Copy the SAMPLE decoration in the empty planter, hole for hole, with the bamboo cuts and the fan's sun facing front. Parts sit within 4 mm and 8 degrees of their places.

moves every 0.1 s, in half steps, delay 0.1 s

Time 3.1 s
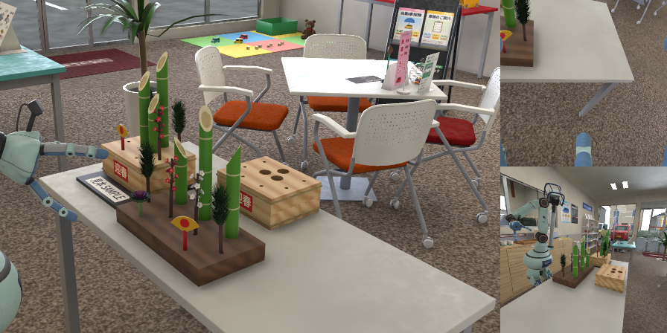C524 R429619515584541535530517406142t500418647i571541647m429541647e366547564

hold
R500496500
R500484500e500484500
R500468500e498466499
R502456501e497456500
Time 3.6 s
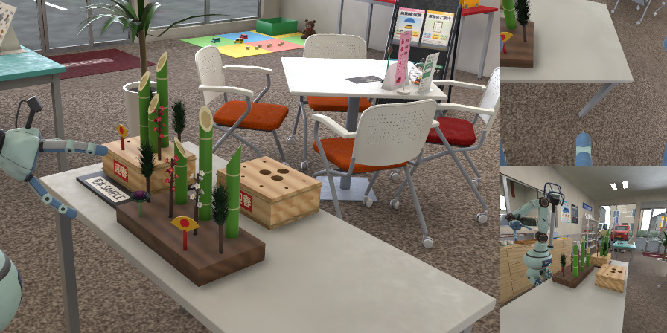C524 R429617514584541535531517406142t500418647i571541647m429541647e365546565

R502448501e496456505
R502448501e497456503
R502452501501500498500e498454499
R502458501e499454494
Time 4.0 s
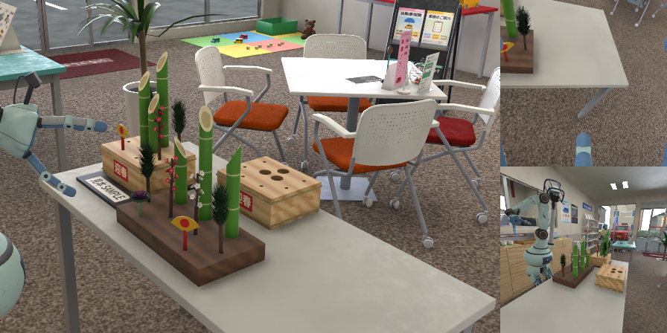C524 R429606515584541535531517406142t500418647i571541647m429541647e365536565

R500460500e499452494
R500460500e497452495
R500460500e498452493
R500466500e498452490
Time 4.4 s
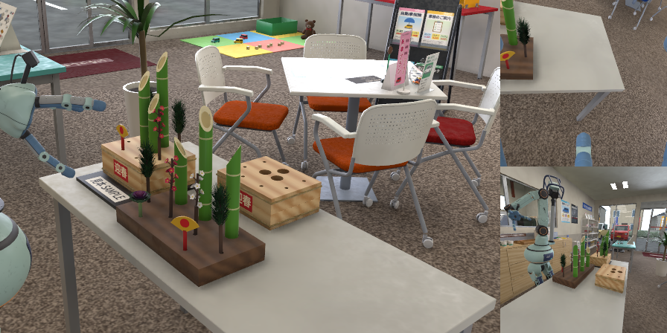C524 R429596515585540535531517406142t500418647i571541647m429541647e364526564

R500476500499500502500e499454486
R498490499e498472490
hold
hold
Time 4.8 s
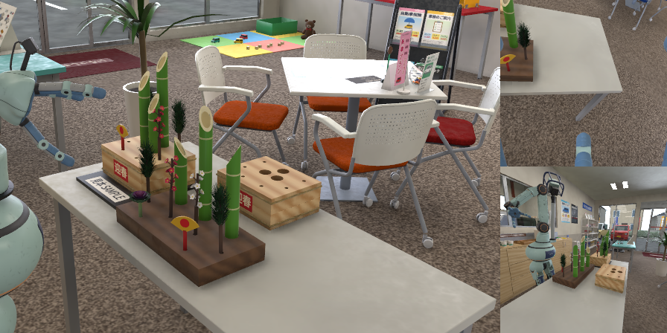C524 R430592515584541535531517406142t500418647i571541647m429541647e364517562

hold
hold
hold
B506500500
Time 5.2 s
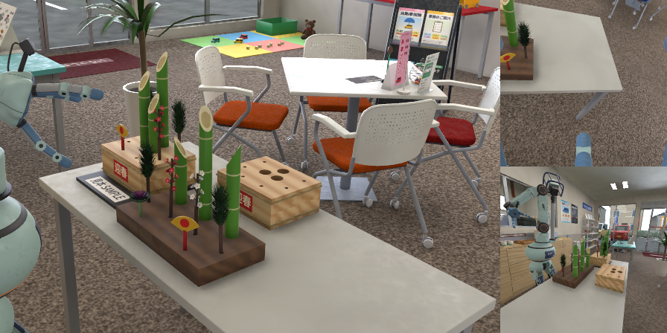C524 R429592514584541535531517406142t500418647i571541647m429541647e364517562

B518500500
B532501500
B545501501
B554501501
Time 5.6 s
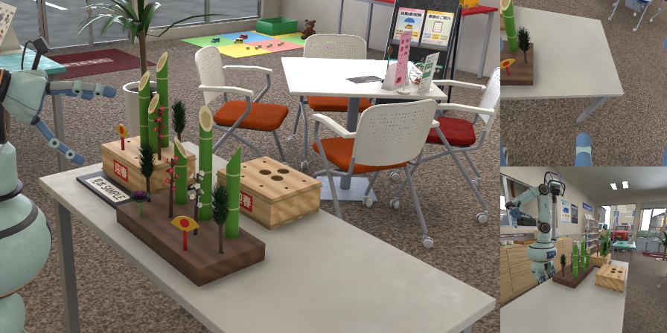C524 R435592520585540535531517406142t500418647i571541647m429541647e369517567

B559501501
B560501501
B558501501
B551501500
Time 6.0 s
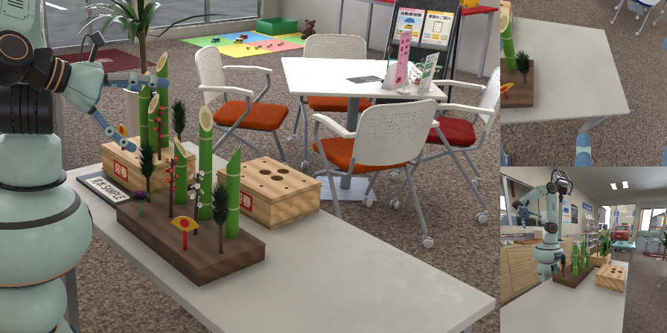C524 R456592537584541535531517406142t500418647i571541647m429541647e388517583

B542501500
B529501500
B514501500
hold
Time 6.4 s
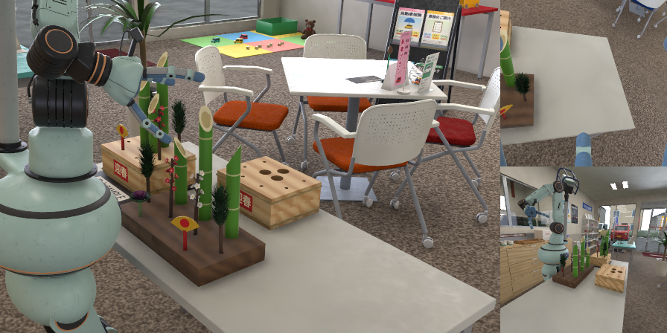C524 R469592549584541535531517406142t500418647i571541647m429541647e403517595

hold
hold
hold
hold
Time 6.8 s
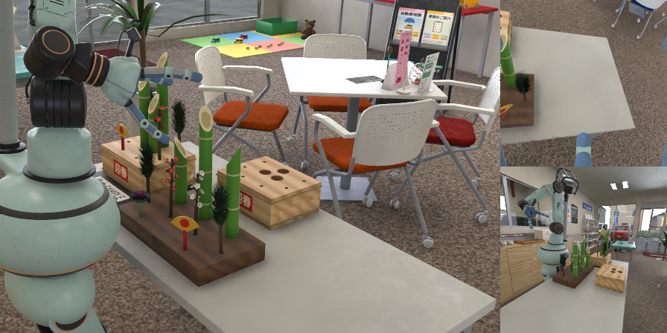C524 R468592548584541535531517406142t500418647i571541647m429541647e403517595

hold
hold
R506510518499490504500t500507500i494497500m506497500
R516520540499478507500t500512500i490494500m510494500
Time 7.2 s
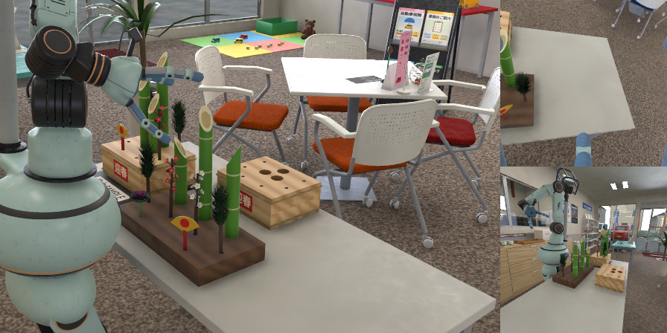C524 R468593548584541536532517407142t500419647i571541647m429541647e403517595

R525528560500468513500t500511500i490494500m510494500
R528534573497460516500t500509499i491495499m509495499
R531538588496450517500t500506500i491495500m509495500
R531540597495446519500t500505500i490495500m510495500
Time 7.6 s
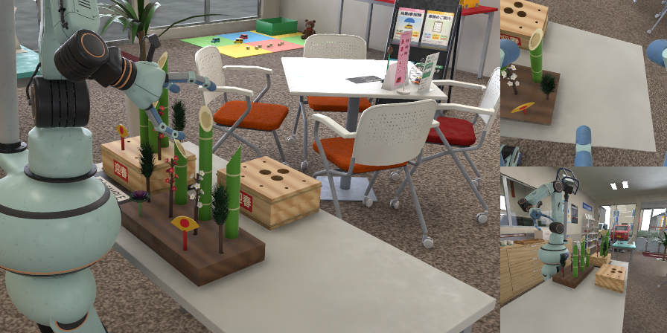C524 R473599563567549555553520418117t500433647i557533647m443533647e404517593

R530538601492444516500t500505500i490494500m510494500
R527532606490442515500t500507500i490494500m510494500
R524528606488442514500t500508500i490494500m510494500
R522524604487444513500t500508500i490494500m510494500
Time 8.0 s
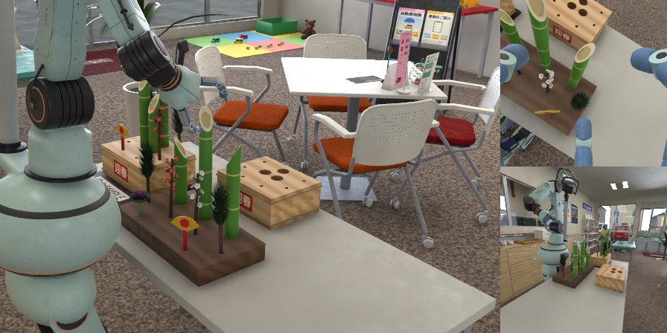C524 R478608586532561573580524445094t500440647i545526647m455526647e409518590

R520522608485442511500t500508500i490494500m510494500
R517518608487442510500t500509500i490494500m510494500
R514514608486444507500t500508500i495497500m505497500
R513514610483442504500t500511500i496498500m504498500
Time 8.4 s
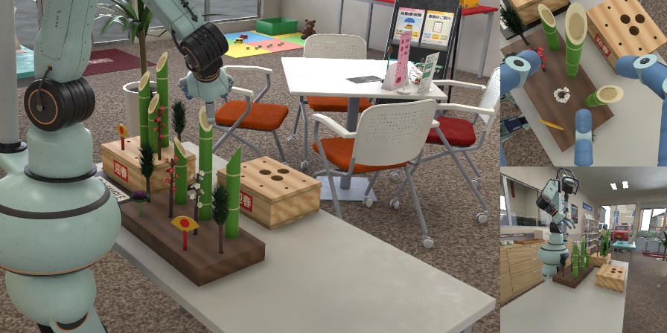C524 R481612608495570571594527480068t500451647i534519647m466519647e417519591

R510514613483442502500i499499500m501499500
R507518613484442500500t500508498i487493496m513493496
R501524611481444497500t500504500i499500500m501500500
R490534609478444495500t500509498i491495497m509495497
